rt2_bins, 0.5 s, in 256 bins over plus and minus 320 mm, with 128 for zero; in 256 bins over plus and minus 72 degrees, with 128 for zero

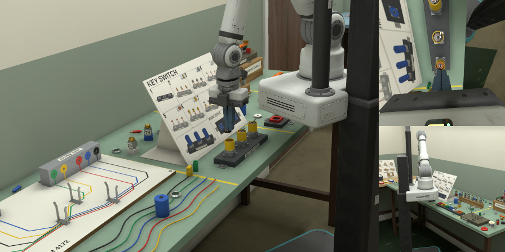R 63 391 122, 0 -1 -100, -90 -44 0, 1. Base. Camera -1121 1277 683, 79 -50 -35, -55 -83 -6

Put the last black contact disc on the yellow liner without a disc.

0 128 127 125 128 128 126 255 128 128 128
